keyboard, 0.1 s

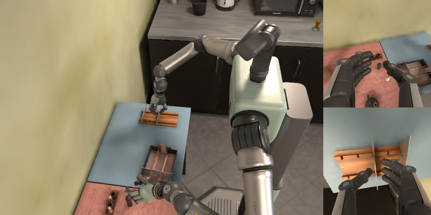R -90 1296 1219, -13 99 2, -98 -13 16, 21, tips 0 -20 145, 23 18 146, 0 19 146, -23 18 147. L -173 1097 583, -72 58 40, 49 1 87, 26, tips 0 23 145, 23 -21 146, 0 -21 146, -23 -21 146. Base. Camera 2208, -4 72 69, 100 5 0

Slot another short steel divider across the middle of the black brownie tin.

R> f2 x4 thumb 0 3 1 index 0 -2 0 middle 0 -3 0 ring 0 -3 0
